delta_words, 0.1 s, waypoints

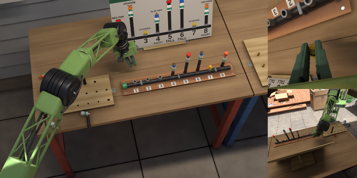R -22 1670 1096, 36 91 -22, -93 34 -13, 13. Base. Camera 1736, -1 87 50, 100 1 0

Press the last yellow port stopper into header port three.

R right 68 up 26 near 43 tipnear 32 ccw 19 tipright 13 close 12 B500500500
